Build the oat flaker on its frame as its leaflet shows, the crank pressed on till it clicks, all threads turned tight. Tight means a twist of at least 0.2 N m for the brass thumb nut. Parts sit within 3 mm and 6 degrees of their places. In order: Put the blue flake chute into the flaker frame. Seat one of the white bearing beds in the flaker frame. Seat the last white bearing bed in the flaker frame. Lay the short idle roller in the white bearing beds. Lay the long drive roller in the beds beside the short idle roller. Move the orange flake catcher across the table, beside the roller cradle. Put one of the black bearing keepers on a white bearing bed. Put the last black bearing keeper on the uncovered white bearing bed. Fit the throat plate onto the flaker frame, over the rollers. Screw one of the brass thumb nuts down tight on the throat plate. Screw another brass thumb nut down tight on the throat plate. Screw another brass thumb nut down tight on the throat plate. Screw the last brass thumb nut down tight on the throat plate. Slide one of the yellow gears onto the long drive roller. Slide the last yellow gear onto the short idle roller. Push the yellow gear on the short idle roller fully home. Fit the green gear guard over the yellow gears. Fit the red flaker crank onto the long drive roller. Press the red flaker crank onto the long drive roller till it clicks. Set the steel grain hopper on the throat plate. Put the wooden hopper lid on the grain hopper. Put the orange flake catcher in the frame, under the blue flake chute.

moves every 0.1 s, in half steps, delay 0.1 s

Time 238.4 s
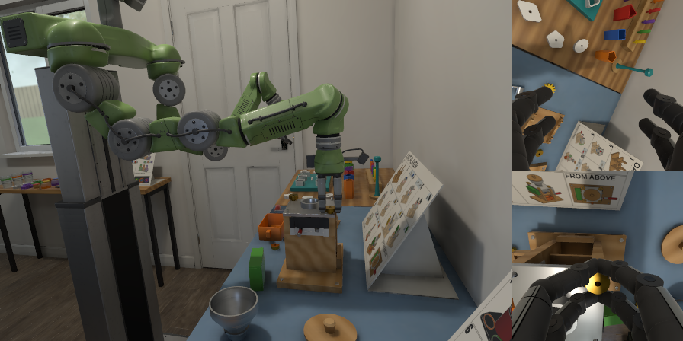C512 R541568438500600500477500403000t519497645i518504646m482503645r482497645e464514446 L540534577557581513579442518098t519557647i518443647m482443647r482557647e455541557

R498498499500618500500t499525483i500462471m500464472r500538471
R498498501500622500500t499529480i500458465m500460467r500542465
R498498499500622500500t499531476i500455459m500458462r500544460
R498498499500622500500t499533475i500453456m500456459r500546456
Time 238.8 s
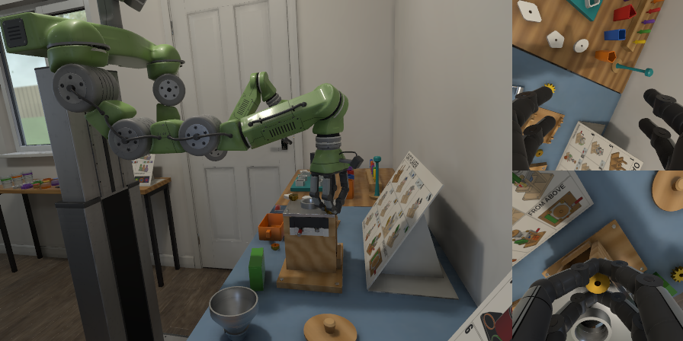C512 R541568438500600500417500445000t519497645i518504646m482503645r482497646e465518446 L540534577557581513579442518098t519557647i518443647m482443647r482557647e455541557

R498498499500622500500
R498498499499622498500
R498498499499622498500
R496498499500622500500t499529477
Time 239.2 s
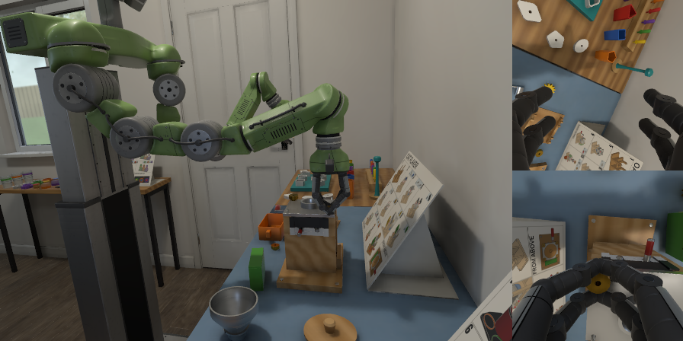C512 R541568438500600500404500528000t519500643i518504647m482503645r482496646e465521446 L540534577557581513579442518098t519557647i518443647m482443647r482557647e455541557

R496498499502622499500i500452454
R496498501502622499500
R496498499500622500500m500457461
R498498499500622500500m500457460
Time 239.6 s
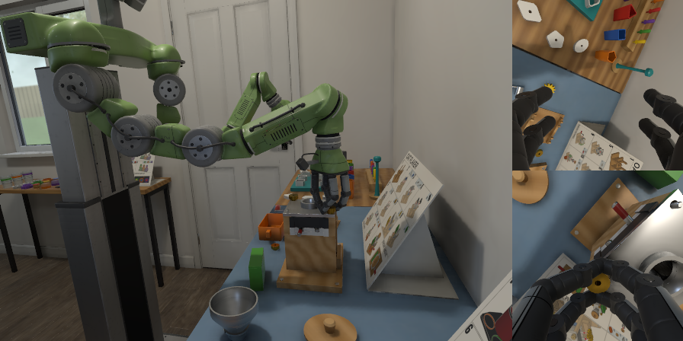C512 R541568438501600500460500592000t520501642i518506647m482502644r482496646e466524446 L540534577557581513579442518098t519557647i518443647m482443647r482557647e455541557

R498498499502622499500t498528479
R496498501502622499500
R496498501500622500500
R498498501500622500500
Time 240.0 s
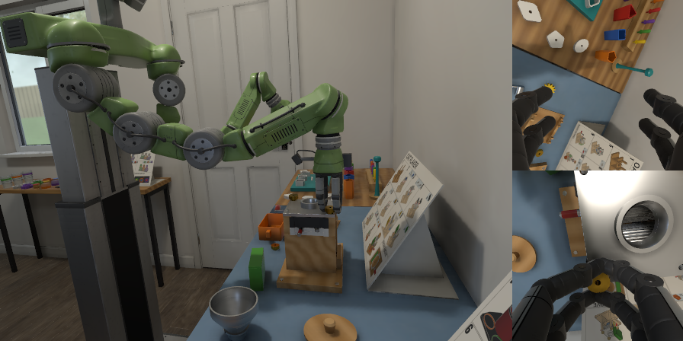C512 R541568438500600500545500589000t520501642i518507648m482502644r482495647e467526446 L540534577557581513579442518098t519557647i518443647m482443647r482557647e455541557

R498500499500622500500
R496500499500622500500i500449452m500457461
R496500499500622500500r500549454
R496500499499622498500
